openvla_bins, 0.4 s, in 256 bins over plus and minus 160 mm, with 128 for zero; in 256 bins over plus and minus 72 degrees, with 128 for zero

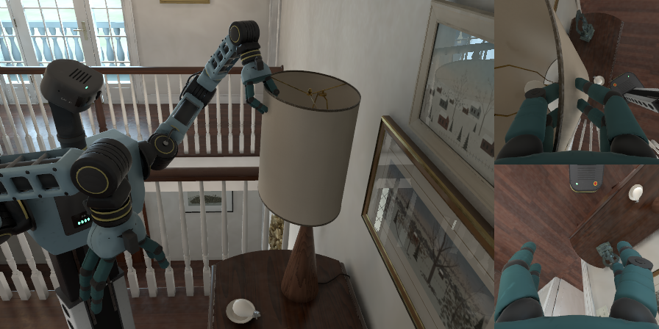R -208 194 646, -1 86 51, 68 -37 64, 112, tips 19 -66 131, 19 66 131, -19 66 131, -19 -66 131. L 53 -161 1080, 28 96 9, -95 29 -12, 0, tips 18 3 129, 19 -8 130, -19 -5 130, -19 6 129. Camera 1973, 1 -86 -51

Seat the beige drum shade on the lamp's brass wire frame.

128 128 128 128 128 128 255 128 128 128 128 128 128 128 128 128 128 128 128 128 130 129 128 128 128 0 128 128 128 128 128 128 128 128 128 128 128 128
